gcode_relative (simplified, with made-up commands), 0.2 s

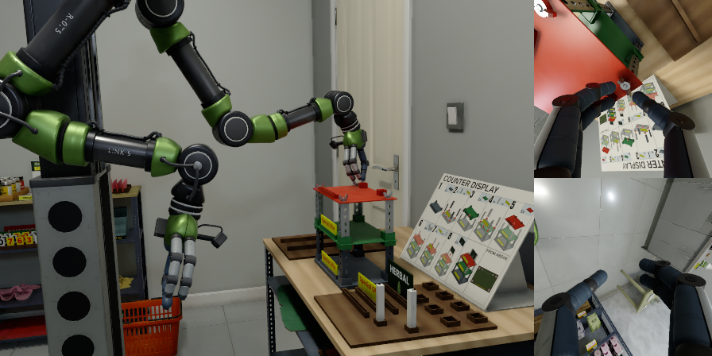R 81 -314 178, -18 -64 -75, 28 -76 58, 42, tips 0 -30 145, 12 29 146, -12 29 147. L 656 268 271, 2 -28 -96, 78 61 -16, 22, tips 0 21 146, 12 -18 146, -12 -18 146. Base. Camera 104 -1070 474, 19 97 -14, 98 -20 -3

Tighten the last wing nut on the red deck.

T1 G91 G1 X0.3 Y0.0 Z0.0
T2 G91 G1 X-18.0 Y0.9 Z26.4 A0.3 B0.9 C8.2 S20.2
